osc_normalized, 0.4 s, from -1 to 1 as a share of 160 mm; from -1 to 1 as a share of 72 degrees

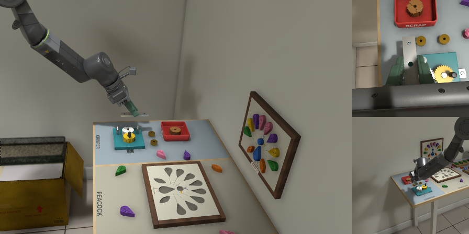R 613 385 96, 56 16 -82, 27 -96 0, 23. Camera 771 -696 680, 0 88 -48, 99 5 10

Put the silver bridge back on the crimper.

[-0.092, -0.179, -0.127, 0.000, 0.000, 0.000, 0.79]
